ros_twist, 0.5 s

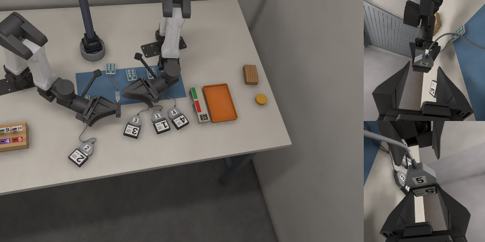R 335 -8 896, 68 72 -14, 23 -3 97, 54. L 289 42 910, 24 -96 -12, -25 6 -97, 66. Camera 887 -165 1984, -35 30 -89, 39 91 15

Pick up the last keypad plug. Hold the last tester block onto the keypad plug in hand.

right_twist: {linear: {x: 0.006, y: -0.013, z: -0.036}, angular: {x: -0.60, y: 0.23, z: -0.12}}
right_gripper: {position: 0.044}
left_twist: {linear: {x: 0.015, y: 0.082, z: 0.033}, angular: {x: 0.76, y: -0.26, z: 0.32}}
left_gripper: {position: 0.066}
